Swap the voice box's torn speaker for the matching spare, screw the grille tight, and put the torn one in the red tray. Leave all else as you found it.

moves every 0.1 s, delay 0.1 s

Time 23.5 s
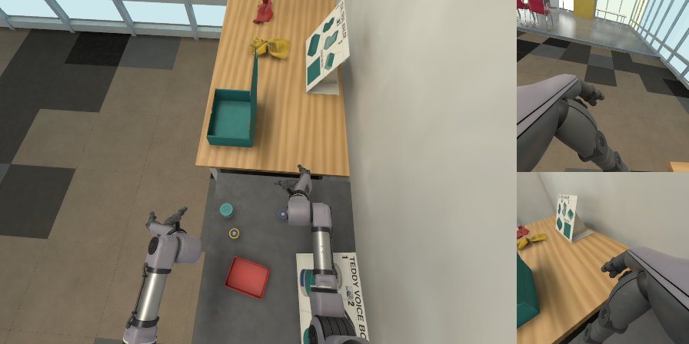C569 R533701325457572555583508555096t515488623i526605624m505606625r484606622l460602603e545648205 L421694287492570571598491520096t515512623i526395624m505394625r484394622l460398603e431642179

hold
B499502497
B497509489
B494518478
B491526466
B489534456
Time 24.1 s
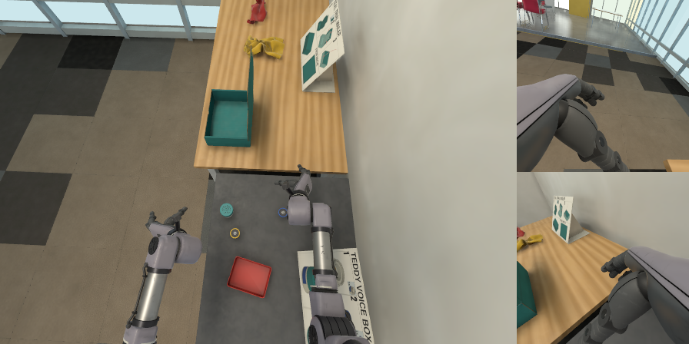C568 R534704327459572556585508552096t515488623i526605624m505606625r484606622l460602603e543651207 L421696291494570571598491517096t515512623i526395624m505394625r484394622l460398603e429645183

B487543446
B485549439
B483554432
B483558427
B482561423
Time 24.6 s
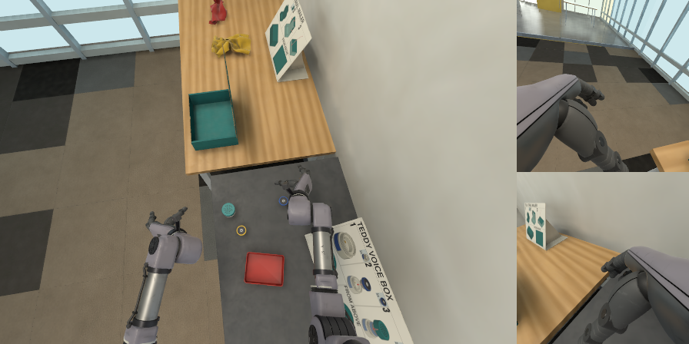C569 R534706323458572556584508553096t515488623i526605624m505606625r484606622l460602603e546653205 L421698287494570571598491518096t515512623i526395624m505394625r484394622l460398603e433647178

B482563420
B482563420
B482564420
B482562422
B483558427
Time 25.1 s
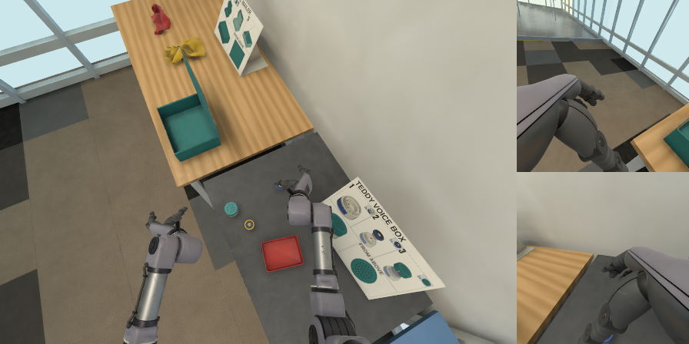C569 R530704323458571556585508553096t515488623i526605624m505606625r484606622l460602603e542651205 L418696288494570571598491517096t515512623i526395624m505394625r484394622l460398603e429645179

B485551434
B486546441
B488540449
B490532459
B492524469
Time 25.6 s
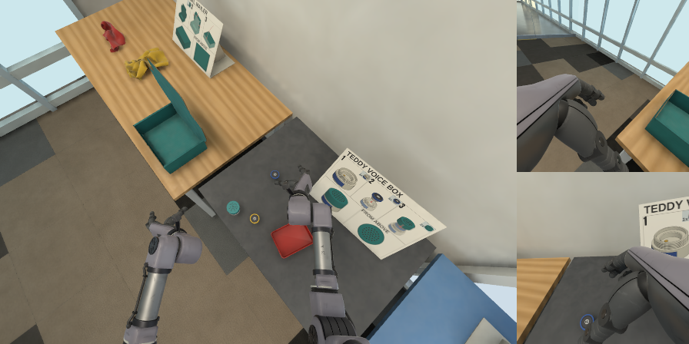C569 R532706326457571556584508554096t515488623i526605624m505606625r484606622l460602603e543653207 L419698289493570571598491518096t515512623i526395624m505394625r484394622l460398603e430647181

B494515480
B497506491
B499502494
B499502487
B499504475
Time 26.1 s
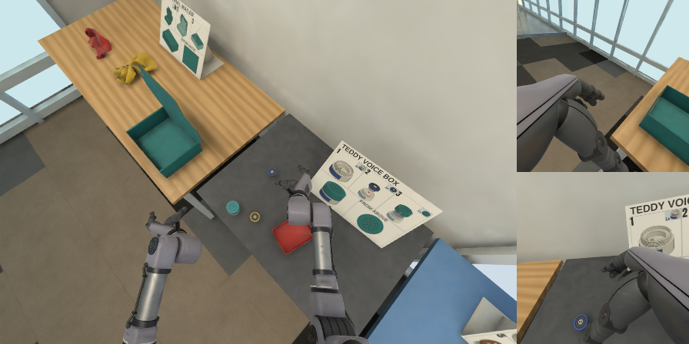C569 R536708325458572556584508554096t515488623i526605624m505606625r484606622l460602603e546655205 L424700288494570571598491518096t515512623i526395624m505394625r484394622l460398603e432649180

B498506462
B497508452
B496510444
B496511436
B496512428
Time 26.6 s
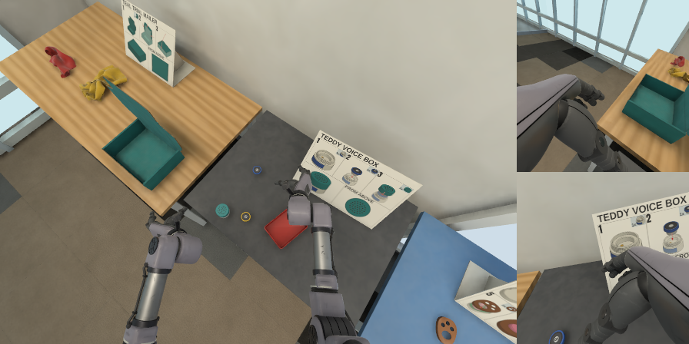C569 R533705324458572556585508553096t515488623i526605624m505606625r484606622l460602603e542652205 L420698288494570571598491517096t515512623i526395624m505394625r484394622l460398603e428646179

B496513425
B496514421
B496513420
B496513420
B495513423
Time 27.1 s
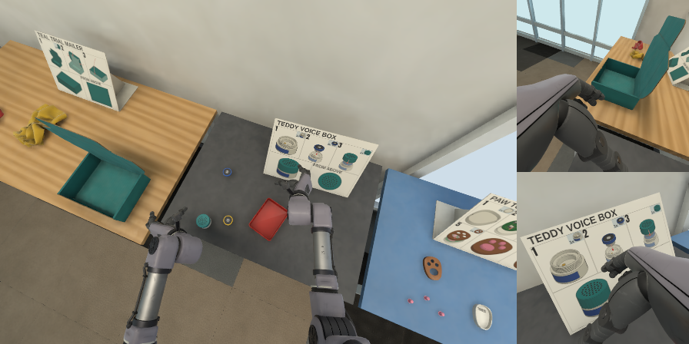C569 R534705323458571556585508552096t515488623i526605624m505606625r484606622l460602603e543652204 L421697288494570571598491517096t515512623i526395624m505394625r484394622l460398603e429646178

B495513424
B496512428
B497511436
B497509443
B497507454
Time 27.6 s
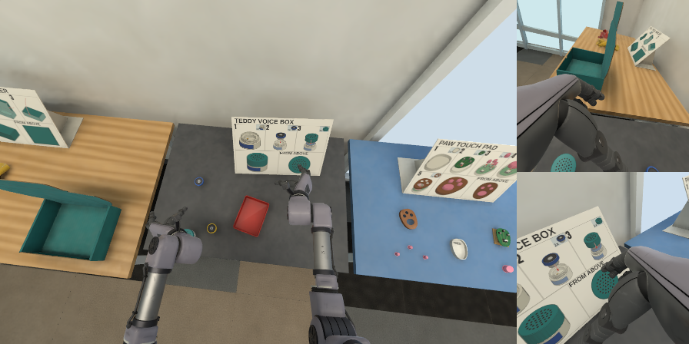C568 R534701329458571556585508552096t515488623i526605624m505606625r484606622l460602603e542648209 L421694294494570571598491517096t515512623i526395624m505394625r484394622l460398603e429642185

B498506463
B498505474
B499503484
hold
hold
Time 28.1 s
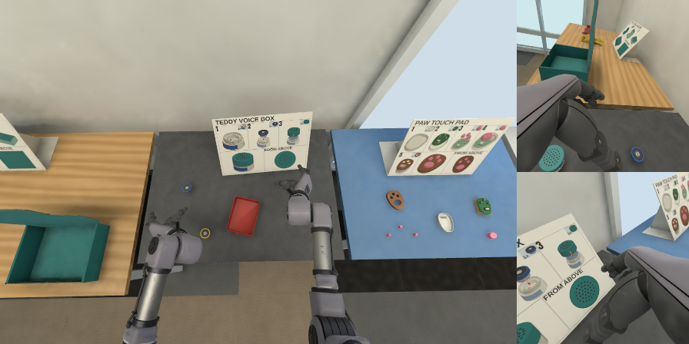C568 R532706327456572555583508556096t515488623i526605624m505606625r484606622l460602603e544653207 L420699287492570571597491520096t515512623i526395624m505394625r484394622l460398603e431647180

hold
hold
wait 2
R500503500e500503500 L500503500e500503500
R500510500e500510500 L500510500e500510500
R500518500e500518500 L500518500e500518500
